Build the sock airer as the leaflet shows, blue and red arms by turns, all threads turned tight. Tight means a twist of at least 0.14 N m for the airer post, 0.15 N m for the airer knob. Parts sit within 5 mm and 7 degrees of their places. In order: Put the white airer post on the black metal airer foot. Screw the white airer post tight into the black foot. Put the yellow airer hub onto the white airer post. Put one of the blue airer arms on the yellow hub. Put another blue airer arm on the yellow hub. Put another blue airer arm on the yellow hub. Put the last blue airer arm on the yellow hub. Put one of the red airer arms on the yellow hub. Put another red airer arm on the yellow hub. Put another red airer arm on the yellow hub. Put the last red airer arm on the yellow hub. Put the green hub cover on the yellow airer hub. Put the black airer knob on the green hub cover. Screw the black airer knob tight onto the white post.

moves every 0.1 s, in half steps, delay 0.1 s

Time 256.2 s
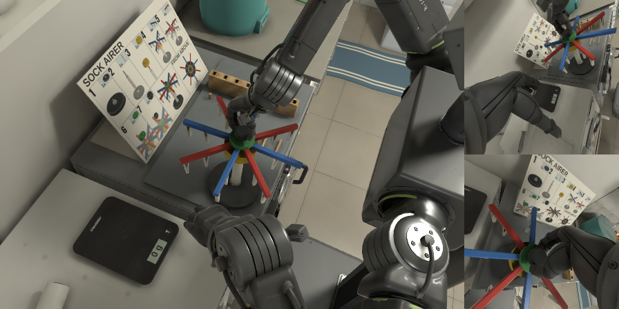C557 R516668377510597480457523587031t513517604i520561606m505560605r492536547l482535543e567582412 L504648304504600492550491414080t513510603i518411604m503410605r489410602l476412586e544633227

R508500499500648500500
R508500499500640500500e470520466
R506498498500602500500e483508468
hold
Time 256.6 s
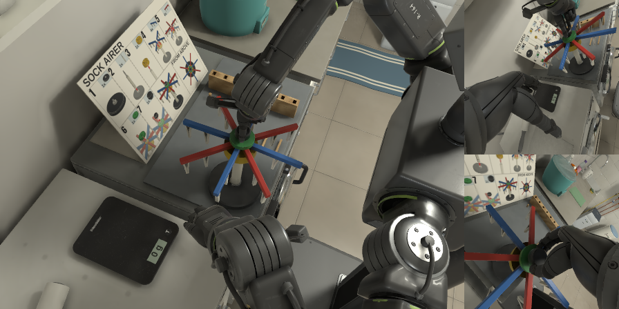C557 R517668377492597479533522592031t513517604i520560606m505560605r492536547l482535543e562585407 L504648304504600492550491414080t513510603i518411604m503410605r489410602l476412586e544633227

R502498499500522500500
hold
hold
Rt501511498
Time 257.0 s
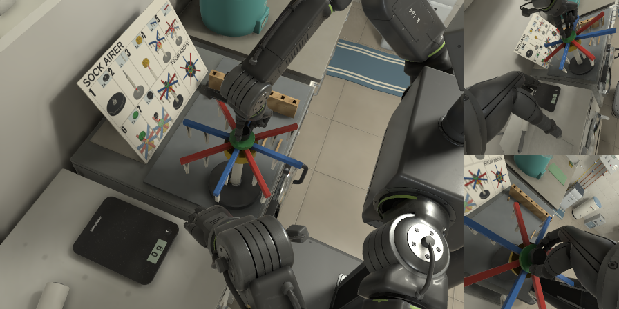C557 R517668377489598481548522585031t513517604i520561606m505560605r492536547l482535543e562585406 L504648304504600492550492414080t513510603i518411604m503410605r489410602l476412586e544633227

Rt501506499i500496499m500497499
R503498501500496500500t501500500i500499500m500499500
R503498501500492500500t501499500i500501500m500501500
R503498501500486500500t501498500i500502500m500501500
R503500501500460500500t500498500i500502500m500502500e500506519
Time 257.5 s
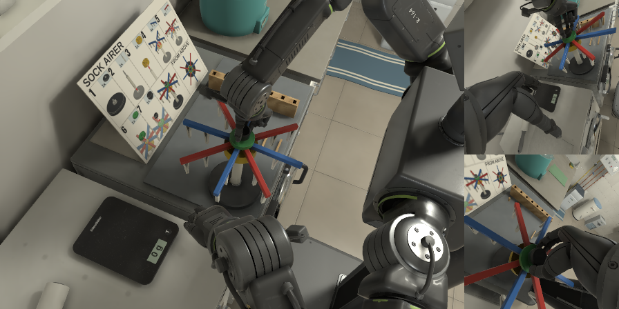C557 R516668377490598481545522587035t513515604i520563606m505562605r492536547l482535543e562585406 L504648304504600492550492414080t513510603i518411604m503410605r489410602l476412586e544633227

R501500502500420500500t500497500i500503500m500503500
R501500502500386500500t500494500i500506500m500507500r500500501l500500501e520484523
R498498501500366500500t500496500r500499505l501498503e530476522
R500498500500358500500m501503500l500498504
